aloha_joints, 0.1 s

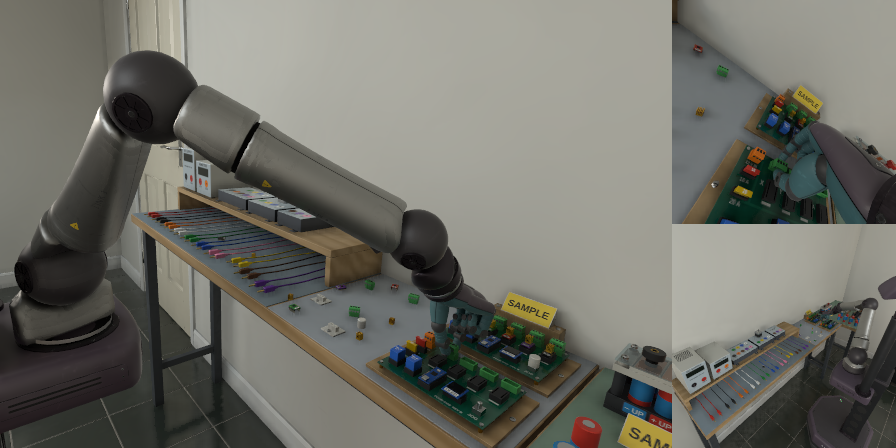R joints 72 43 32 79 15 34 -59, 516 -412 36, 7 0 -100, 99 -8 7, 4, tips 15 34 123, 16 61 125, 7 45 62, -11 43 56, -22 42 51. Torso joints 536. Base. Camera -24 -720 375, 65 72 -24, 75 -66 6
[1.252, 0.750, 0.551, 1.383, 0.269, 0.597, -1.025, 0.04, 0.015, 0.034, 0.123, 0.016, 0.061, 0.125, 0.007, 0.045, 0.062, -0.011, 0.043, 0.056, -0.022, 0.042, 0.051, 0.536, 0.000, 0.000, 0.000]

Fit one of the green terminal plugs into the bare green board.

[1.239, 0.713, 0.546, 1.381, 0.269, 0.622, -0.995, 0.06, 0.015, 0.033, 0.123, 0.015, 0.062, 0.125, 0.007, 0.045, 0.062, -0.011, 0.043, 0.055, -0.022, 0.042, 0.051, 0.536, 0.000, 0.000, 0.000]
